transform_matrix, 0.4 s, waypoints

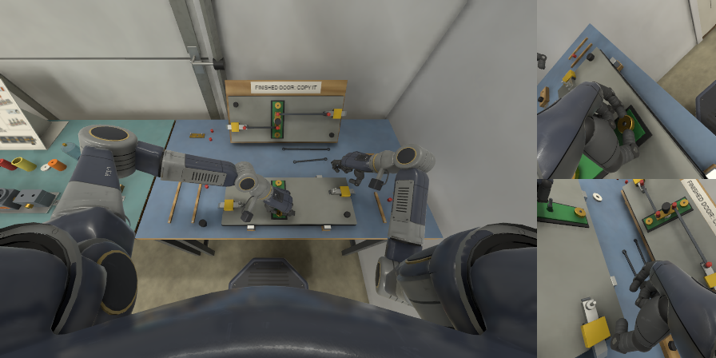R 442 -279 109, 0 0 -100, 71 70 0, 27, tips 16 18 107, 16 76 107, 7 44 74, -10 40 66, -21 39 59. L 326 -41 42, 1 1 -100, 19 98 1, 8, tips 18 -31 106, 18 -63 107, 7 -44 65, -9 -41 58, -21 -41 53. Base. Head 0 60. Camera 100 -2 692, 50 0 -87, 0 -100 0
right matrix: -0.705 0.710 0.000 0.442 0.710 0.705 -0.003 -0.279 -0.002 -0.002 -1.000 0.109; gripper: 0.027; thumb: 0.016 0.018 0.107; index: 0.016 0.076 0.107; middle: 0.007 0.044 0.074; ring: -0.010 0.040 0.066; little: -0.021 0.039 0.059
left matrix: -0.982 0.191 0.007 0.326 0.191 0.982 0.008 -0.041 -0.006 0.009 -1.000 0.042; gripper: 0.008; thumb: 0.018 -0.031 0.106; index: 0.018 -0.063 0.107; middle: 0.007 -0.044 0.065; ring: -0.009 -0.041 0.058; little: -0.021 -0.041 0.053
base: 0.000 0.000 0.000
head: 0.001 1.049

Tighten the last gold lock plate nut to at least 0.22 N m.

right matrix: -0.701 0.713 -0.001 0.442 0.713 0.701 -0.005 -0.278 -0.003 -0.004 -1.000 0.109; thumb: 0.015 0.017 0.106
left matrix: -0.668 0.744 0.000 0.324 0.744 0.668 0.003 -0.041 0.002 0.002 -1.000 0.042; gripper: 0.000; thumb: 0.019 -0.043 0.100; index: 0.021 -0.049 0.099; middle: 0.007 -0.044 0.063; ring: -0.010 -0.041 0.057; little: -0.021 -0.041 0.052
head: 0.002 1.047
